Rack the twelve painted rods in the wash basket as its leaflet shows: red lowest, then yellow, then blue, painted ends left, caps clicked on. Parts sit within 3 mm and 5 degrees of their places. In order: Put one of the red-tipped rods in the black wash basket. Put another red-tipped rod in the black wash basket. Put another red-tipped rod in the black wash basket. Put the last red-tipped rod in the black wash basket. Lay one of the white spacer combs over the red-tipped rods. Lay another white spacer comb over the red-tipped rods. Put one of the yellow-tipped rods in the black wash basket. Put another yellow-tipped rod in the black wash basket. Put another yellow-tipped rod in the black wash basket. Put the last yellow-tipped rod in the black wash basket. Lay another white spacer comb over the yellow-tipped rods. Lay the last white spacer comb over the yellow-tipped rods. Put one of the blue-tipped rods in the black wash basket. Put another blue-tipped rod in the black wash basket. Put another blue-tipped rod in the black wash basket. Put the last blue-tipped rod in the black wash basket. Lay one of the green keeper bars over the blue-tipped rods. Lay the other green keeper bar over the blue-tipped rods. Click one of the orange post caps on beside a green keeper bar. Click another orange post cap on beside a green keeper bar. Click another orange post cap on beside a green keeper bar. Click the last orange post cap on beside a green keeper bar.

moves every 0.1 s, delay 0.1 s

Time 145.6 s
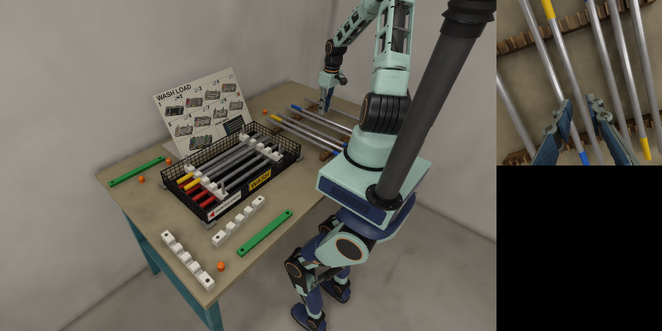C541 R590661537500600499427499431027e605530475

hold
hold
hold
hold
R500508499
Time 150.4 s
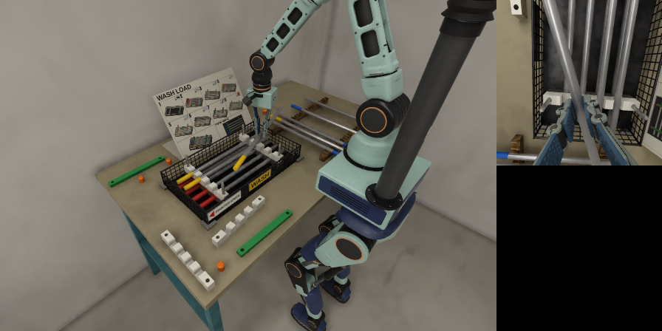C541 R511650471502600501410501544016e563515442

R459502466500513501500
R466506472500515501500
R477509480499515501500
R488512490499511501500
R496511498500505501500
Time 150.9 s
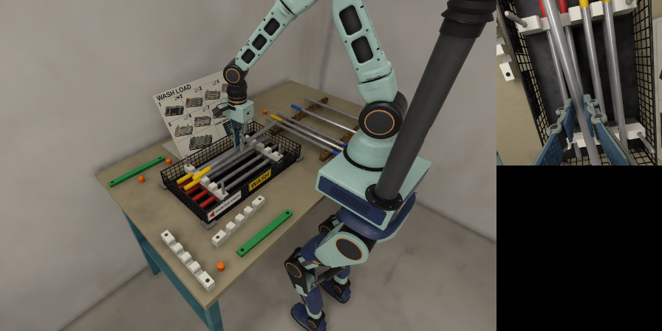C541 R492653454502600500426501567016e550520437

R501506500
hold
hold
hold
R500506500
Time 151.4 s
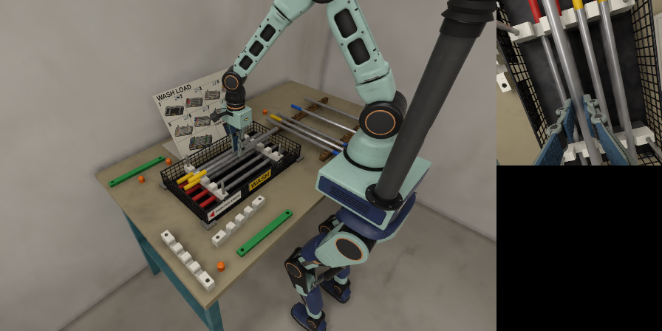C541 R491657454501600500429501570016e547521437

R500515500
R500522500
R500524501
R501522500
R500517500
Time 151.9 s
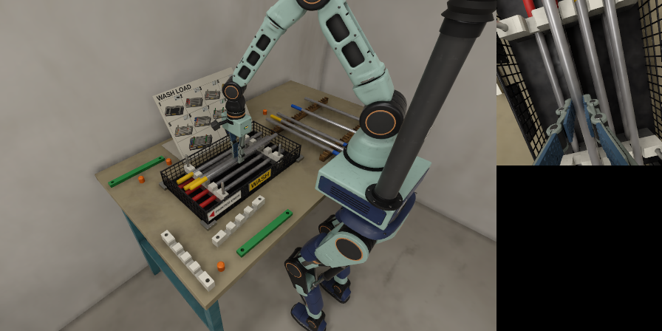C541 R491667454501600500429501570016e541526440

R500511500
R500506500
R501501500
hold
hold
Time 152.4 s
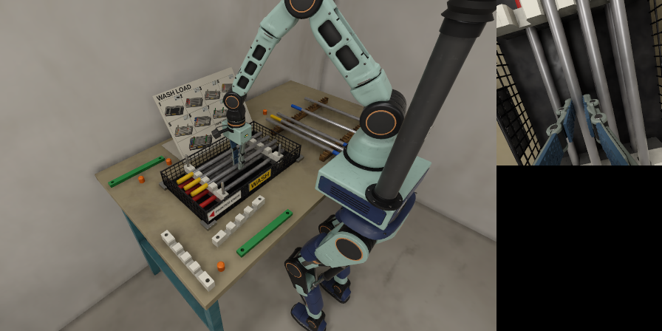C541 R491674454501600500429501570016e537530441

R500501499500500500515
R500501499500500500511
hold
R501500500
R501499500
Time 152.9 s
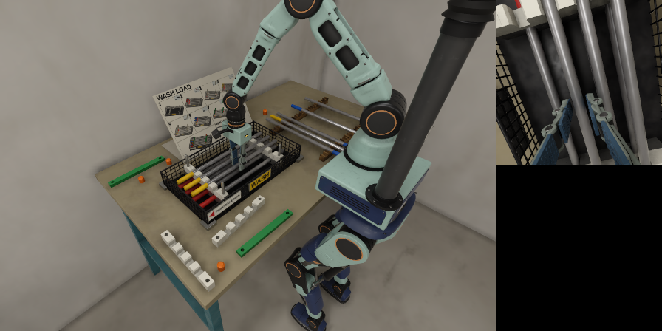C541 R491674454501600500429501570027e537530441

R501494500500497500500
R501488501500494500500
R505479504500489500500e517488505
R509473507500485500500
R515474512500483500500
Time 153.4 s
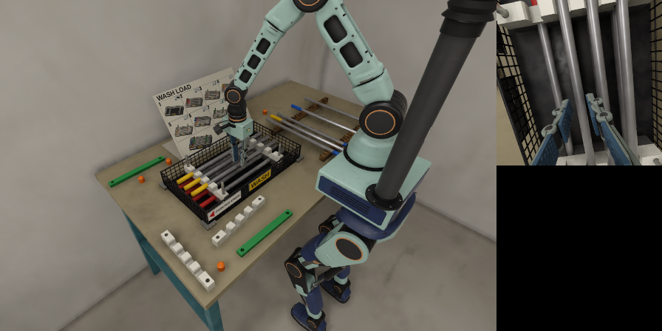C541 R493667455501600500421500561027e541527441

R521479516500482499500
R527485522499482499500
R533490526499481500500
R537496529500482500500
R538499530500482500500
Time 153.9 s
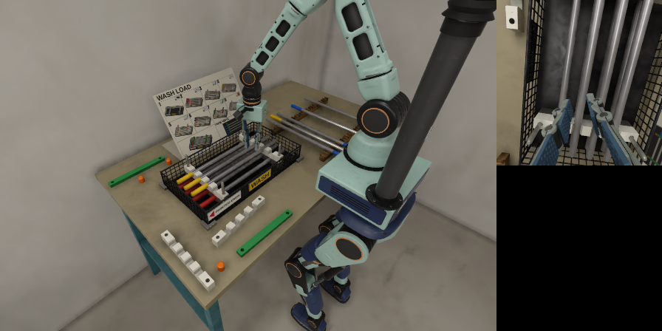C541 R507658466500600500405500530027e556519446

R538500530500482499500
R539500531500481499500
R539500531500481499500
R539500530500482500500e527500514
R538500529500482500500e527501513
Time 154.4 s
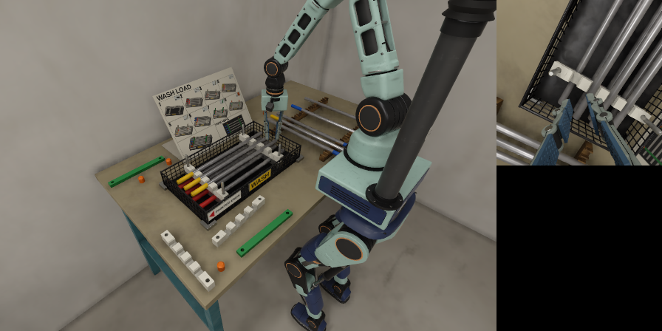C541 R527658482500600499400500497027e569517453

R539500531501481499500e526501512
R538500531501481499500e524502511
R538500530500482500500
R538500529500483500500
R540500530500483499500
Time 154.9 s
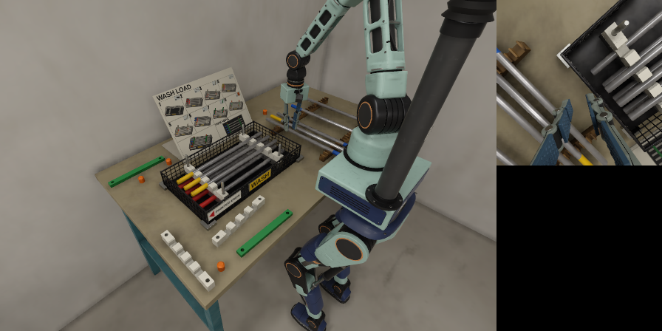C541 R548658499500600499407499463027e584518460

R540501531500483499500
R539503531500484499500
R533506526501484500500
R525508519501484500500
R513507510501488499500
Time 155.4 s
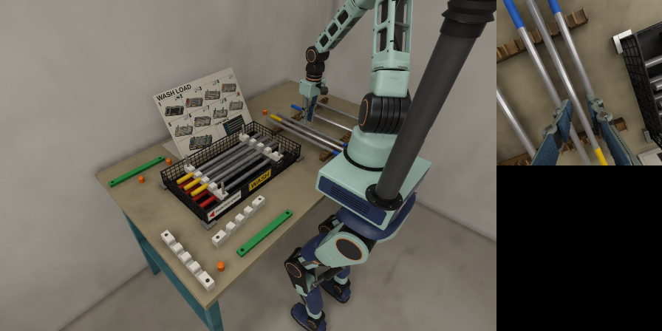C541 R567660514499600499423499436027e597522466

R505505505500492499500
R501502501500496500500
hold
hold
hold
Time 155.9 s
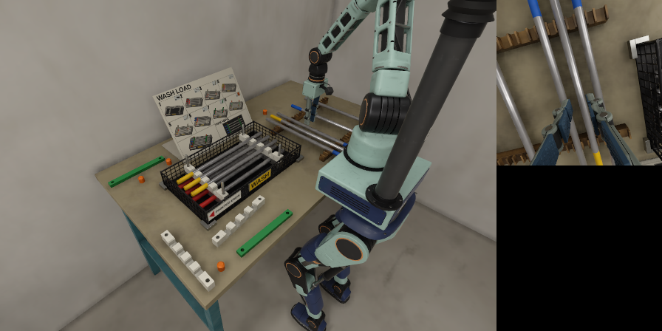C541 R570662516500600499430499428027e600524469

hold
hold
R500509500
R500518500
R499524500
R500527500e496514517
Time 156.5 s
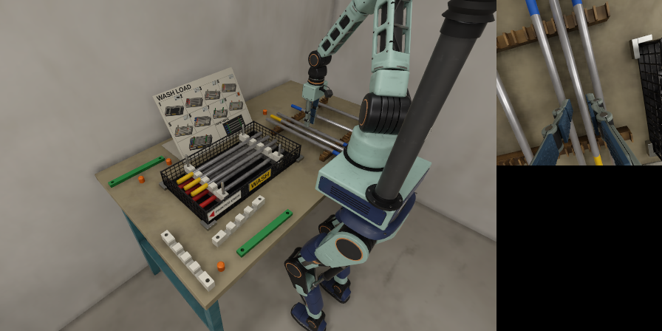C541 R569665516500600499430499429027e599526471

R500525500e496514516
R500520500e496511512
R500514499e496508508
R501509499e497505505
R500504500e498502502
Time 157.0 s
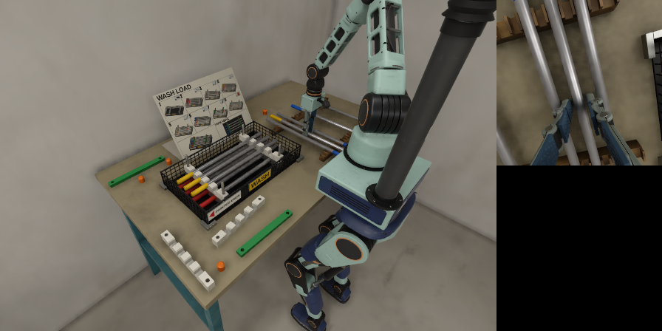C541 R569677516500600499430499429027e597533479

Re499501500
hold
R500500500500500500473
hold
hold
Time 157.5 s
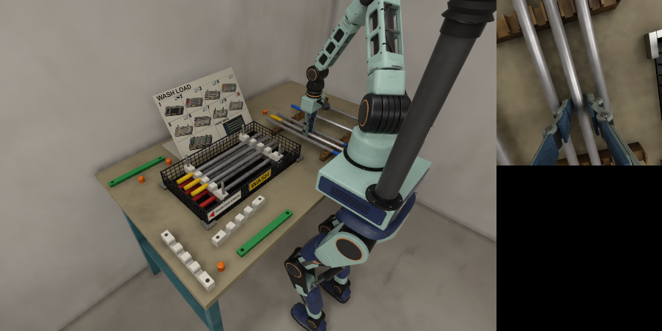C541 R569678516500600499430499429026e597533479

hold
hold
hold
hold
hold
R500491500
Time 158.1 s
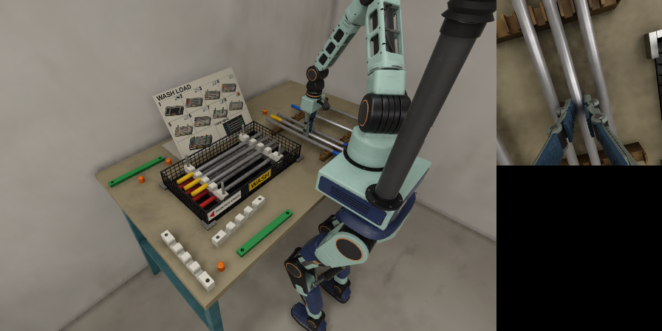C541 R569678516500600499430499429016e597533479

R500481500
R499464501501499500500
R500450499501496500500
R497448497500490500500
R493454493500484500500e510481474
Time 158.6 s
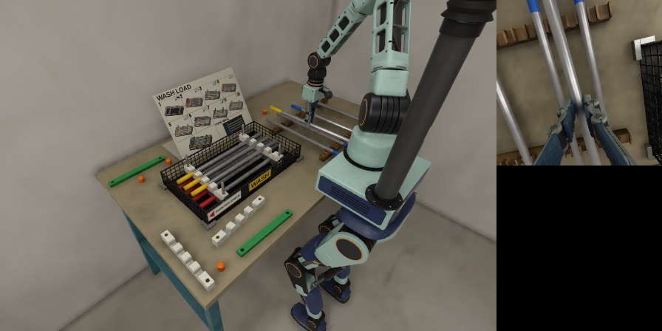C541 R569662516500600500433500425016e599526471

R487464489500481500500e506484477
R483469484500481500500
R476476477500482500500
R472482473500482500500
R466488467500482500500
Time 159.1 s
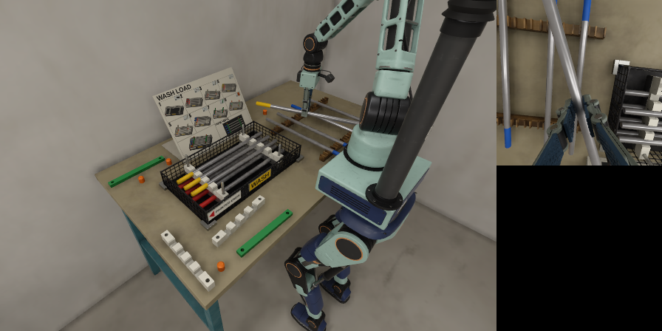C541 R560646507500600500463500407016e600517458

R462492463500481500500
R461496462500481500500
R462498463499482500500
R461498462499481501500e488501499
R461498462500481501500
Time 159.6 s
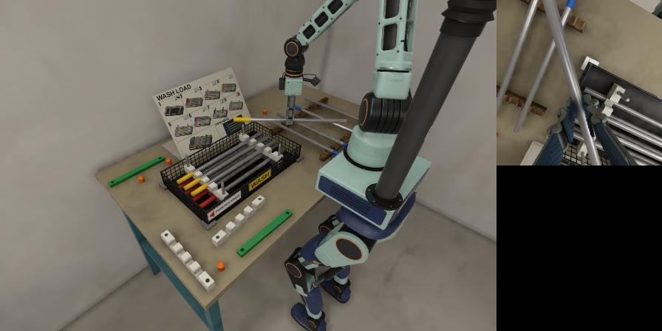C541 R540645487501600500498500400016e593513451

R461497462500481501500
R461497462499482500500
R460498462499482500500
R461499463500482501500
R461499461499483502500
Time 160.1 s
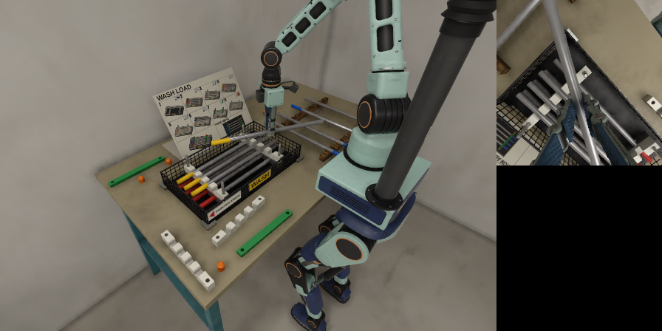C541 R519645466502600500534500406016e583515453

R462500462499485501500e476510510
R464505465499484501500
R469509470500482501500
R480513480500482502500
R489517488499484501500
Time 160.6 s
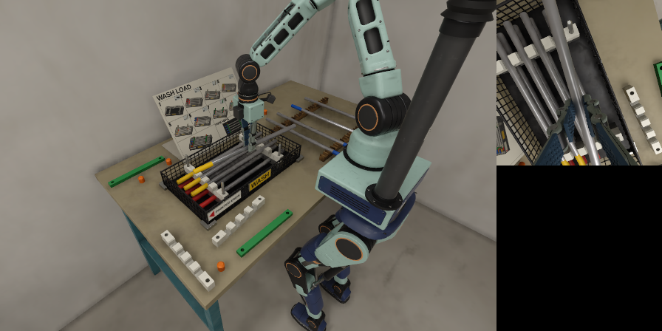C541 R501648448501600501563500422016e568520457

R496518496499491501500
R499516500
R501509500
R501500500500500500500
hold
